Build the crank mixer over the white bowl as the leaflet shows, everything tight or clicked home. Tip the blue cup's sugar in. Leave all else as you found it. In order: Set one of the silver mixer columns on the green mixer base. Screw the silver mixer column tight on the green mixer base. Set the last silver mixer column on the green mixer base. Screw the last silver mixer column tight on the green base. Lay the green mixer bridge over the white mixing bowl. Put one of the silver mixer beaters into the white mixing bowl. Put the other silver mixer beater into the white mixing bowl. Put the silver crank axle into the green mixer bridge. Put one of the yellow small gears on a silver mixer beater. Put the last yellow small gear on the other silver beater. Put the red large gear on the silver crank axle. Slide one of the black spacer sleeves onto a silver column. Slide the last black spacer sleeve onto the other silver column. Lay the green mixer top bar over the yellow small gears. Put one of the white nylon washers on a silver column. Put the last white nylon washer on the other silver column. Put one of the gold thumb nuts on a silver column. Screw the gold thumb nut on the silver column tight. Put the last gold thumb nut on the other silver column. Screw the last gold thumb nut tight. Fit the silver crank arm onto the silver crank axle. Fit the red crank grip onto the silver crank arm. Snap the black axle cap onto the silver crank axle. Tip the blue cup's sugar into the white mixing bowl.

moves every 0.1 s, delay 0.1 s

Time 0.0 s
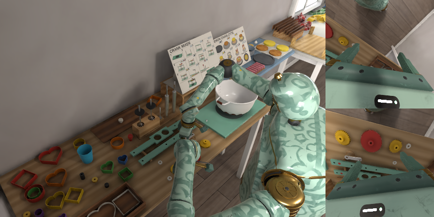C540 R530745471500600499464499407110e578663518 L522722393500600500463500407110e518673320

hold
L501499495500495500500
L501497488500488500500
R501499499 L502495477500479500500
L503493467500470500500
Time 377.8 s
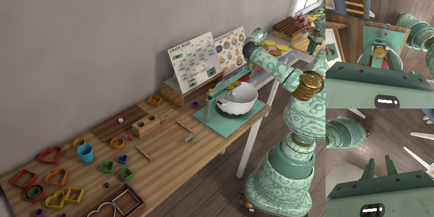C540 R749709646500600500502500600031e815675625 L644718616500600500571500429044e614655550

L500500500501448500500
L500500499500447500500
L500500499500447500500
L501500500500447500500
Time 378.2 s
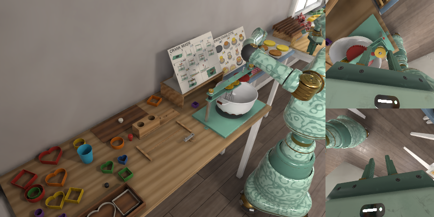C540 R749709646500600500502500600031e815674625 L643718615500600500600500492044e613659550

L500499500500448500500
L500499500500448500500
L500500499500448501500
L500500499500448501500
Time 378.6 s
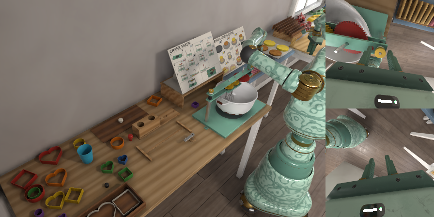C540 R749709646500600500502500600031e815674625 L644718616500600500568500574044e612661550

L501499500500448500500
L500500500500447500500
L500500499500448500500
L500500499500448500500
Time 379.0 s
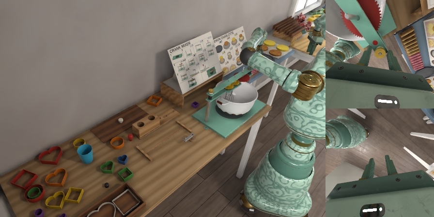C540 R749709646500600500502500600031e815674625 L644718616500600500494500600044e612664551

L500500500500448500500
L500499500500447501500e500513501
L500499500500451501460
L501500499500470500460
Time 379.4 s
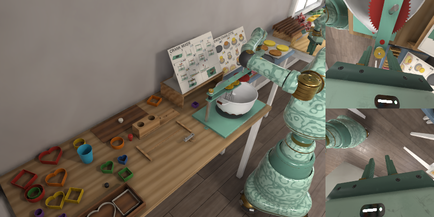C540 R749709646500600500502500600031e815675625 L643718616500600500431500572044e612669551

L501500499500490500464
hold
L500500500500504500500
L500500500500522500500
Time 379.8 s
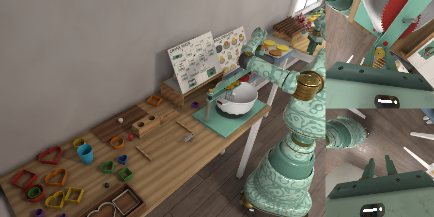C540 R749709646500600500502500600031e815675625 L644718616500600500409500541028e612671551

L500500499500541500500
L500500499500550500500
L500500499500551500500
L501500499500550500500
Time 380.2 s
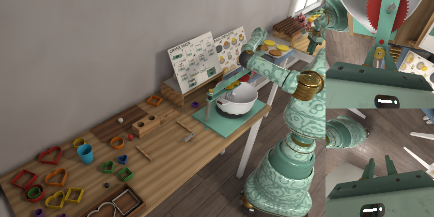C540 R749710646500600500502500600031e815675625 L644718616500600500442500582027e612667551

L501500499499551500500
L501500499499552500500
L501500498499550500500
L501500498499551500500
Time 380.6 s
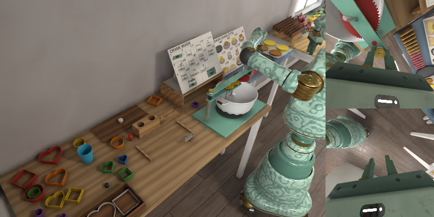C540 R749709646500600500502500600031e815675625 L643718616500600500507500600027e612663550

L501500498499551500500
L500500498499550500500
L500500497499551500500
L500500497499551500500
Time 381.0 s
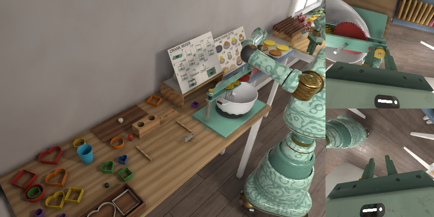C540 R749710646500600500502500600031e815675625 L644718616500600501581500558027e613660550

L500500497499551500500
L500500497499551500500e501497500
L500500497499551501500
L499500497499551501500
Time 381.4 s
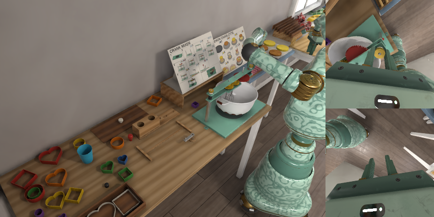C540 R749710646500600500502500600031e815675625 L644718616500600501599500484027e613658550

L499500497499551501500
L499500497499551501500
L499499497499552500500
L499499498499552500500
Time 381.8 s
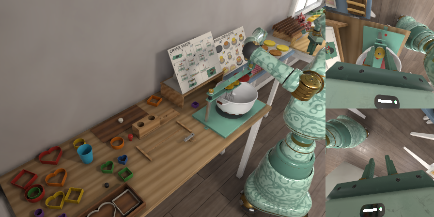C540 R749710646500600500502500600031e815675625 L644718616500600500559500419027e614655550

L499499498500552500500
L500499498500553500500
L501500498499553500500
L501500498499552500500
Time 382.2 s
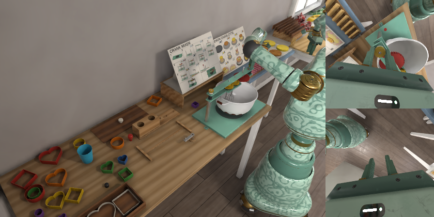C540 R749710646500600500502500600031e815675625 L643718616500600501486501401030e614653550

L500499498500549500500
L500499498500531500500
hold
hold
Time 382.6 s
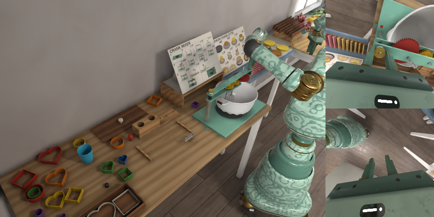C540 R749710646500600500502500600031e815675625 L644718616500600501431501428030e615652550

hold
L499499498499501500519
hold
hold
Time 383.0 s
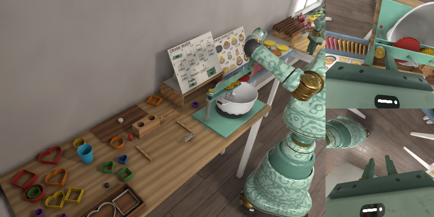C540 R749710646500600500502500600031e815675625 L644718616500600500427500431043e615652550

hold
L500495500
L500487500
L500480492501498500500
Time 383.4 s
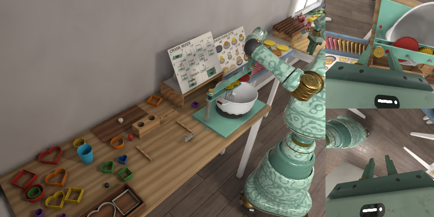C540 R749710646500600500502500600031e815675625 L644717616500600500427500431048e615651550

L499478479500495500500
L497483465500492500500e480490475
L495494454500489500500
L493504449500487500497
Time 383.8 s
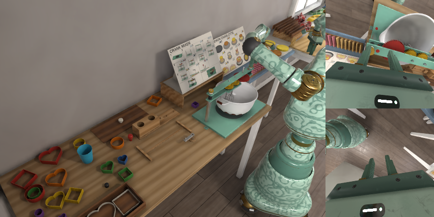C540 R749709646500600500502500600031e815675625 L643709605500600501434500425048e610646543

L492511448499487500500
L491514449499487500500
L488516450499486499500
L486518451499486499500
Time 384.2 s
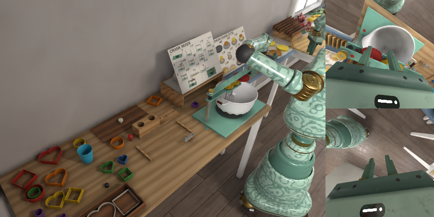C540 R749710646500600499502501600031e815675625 L639714582499600501450501413045e599647526

L484518452499486500500
L481518453499486500500
L479519454499485500500
L476519456499485500497
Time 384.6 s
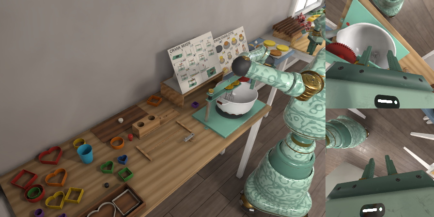C540 R749709646500600500502500600031e815675625 L631722562500600501470501405045e591652506

L474519457499485500500
L471520459499485500500
L469520461499485500500
L466519463499485500500
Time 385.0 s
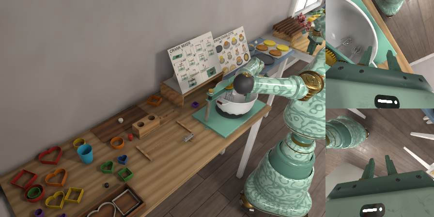C540 R749709646500600500502500600031e815675625 L620730543500600501492501400042e589660482

L464519466499485501500
L462520469499485501500
L459520471499484501500
L457519473499485501500
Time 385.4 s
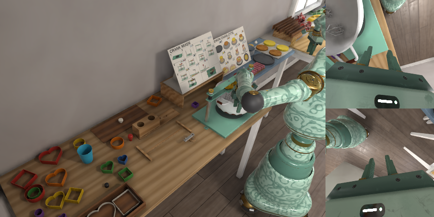C540 R749709646500600500502500600031e815675625 L604739529500600501515501401042e595668460

L456519475499485500500
L454519478499485500500
L453519480499486501500
L452518482500487501500
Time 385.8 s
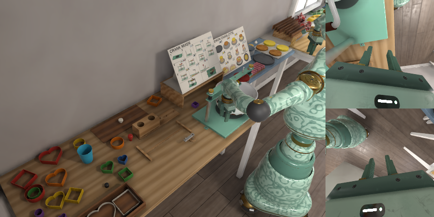C540 R749709646500600500502500600031e815675625 L584747519501600500537500407042e600673451

L451517484500487501500
L451517487499487501500
L450517489499487501500
L451516491500488501500
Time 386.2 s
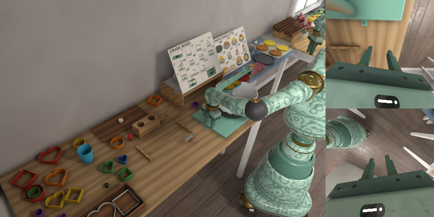C540 R749709646500600500502500600031e815675625 L563755513501600500554499416042e598673454

L455514493500489501500
L464511495500491501500
L475507497500494502500
L486504498
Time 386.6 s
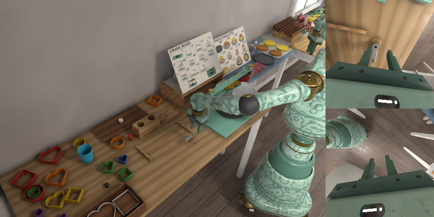C540 R749709646500600500502500600031e815675625 L546760510501600500566500425042e593675463

L494501499500499501500
hold
L500500500
hold
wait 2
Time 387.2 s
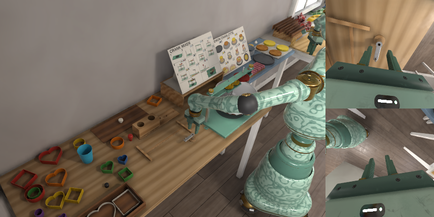C540 R749709646500600500502500600031e815675625 L543761510500600500568500426042e592676466

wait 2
L501506502500499500500
L502513505500498500500
L501521504
L500525501
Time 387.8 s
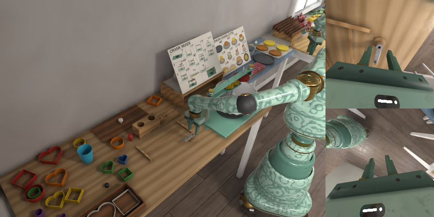C540 R749709646500600500502500600031e815675625 L544765511500600500569500428042e592677467

L501521500
L501515500
L500511499
L500509499
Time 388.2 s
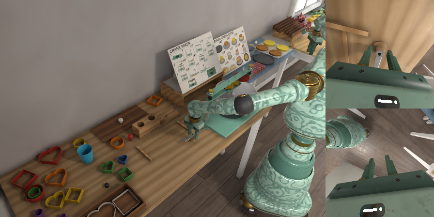C540 R749709646500600500502500600031e815675625 L544773511500600500569500428042e591681471

hold
L500501500
hold
L500500500500500500460
L500500500500500500460
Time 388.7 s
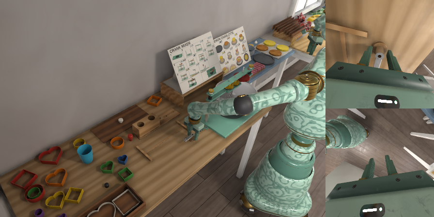C540 R749709646500600500502500600031e815675625 L544776511500600500569500428042e591682472

L501499500500500500460
Le499496502
hold
L500499500
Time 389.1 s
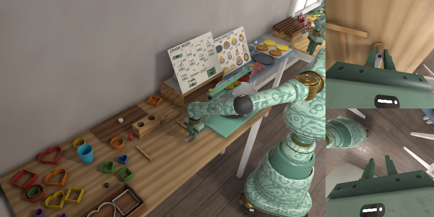C540 R749709646500600500502500600031e815675625 L544776511500600500569500428021e591681472

hold
hold
L500491500
L500481500
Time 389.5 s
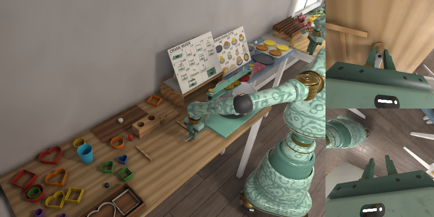C540 R749709646500600500502500600031e815675625 L544775511500600500569500428021e591681472

L501472501
L503466502
L506460506
L510456510
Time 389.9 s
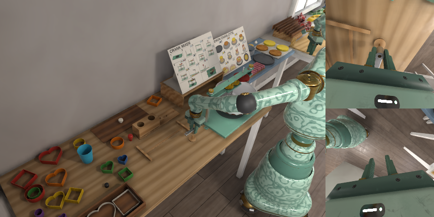C540 R749709646500600500502500600031e815675625 L544762512499600501569501428021e592676468

L512453513
L513452515
L516453517
L518454519
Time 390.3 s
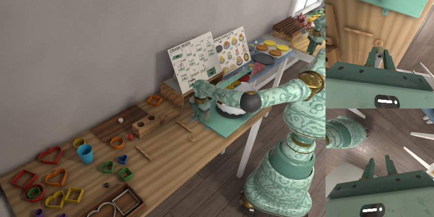C540 R749709646500600500502500600031e815675625 L550741518499600501569501428021e594670463

L519455520
L519455521
L519455521e499482509
L520456521e499478511
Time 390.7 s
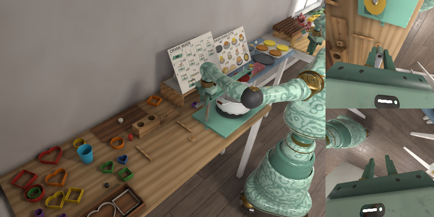C540 R749709646500600500502500600031e815675625 L558722527500600500569501427021e594664463

L523461524e498481514
L527468529
L532482534
L535492537
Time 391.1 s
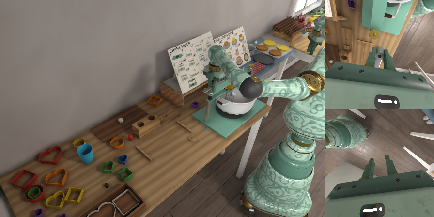C540 R749709646500600500502500600031e815675625 L569706538500600500569500428021e593656469

L536497537
L536498537
L536498538
L536498539
